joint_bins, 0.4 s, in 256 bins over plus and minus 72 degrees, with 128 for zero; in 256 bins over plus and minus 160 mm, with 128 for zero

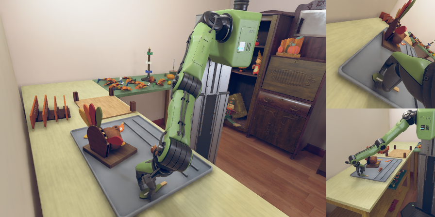R joints 37 31 32 -101 136, 408 -525 22, 1 0 -100, -95 -31 -1, 15, tips 15 25 124, 15 67 125, 6 44 71, -10 40 63. Torso joints 769. Base. Camera 849 -650 495, -87 33 -37, 33 94 6

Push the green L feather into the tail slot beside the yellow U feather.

128 128 129 127 128 1 128 128 128 129 126 128 128 128 127 128 129 126 128 128 128 128
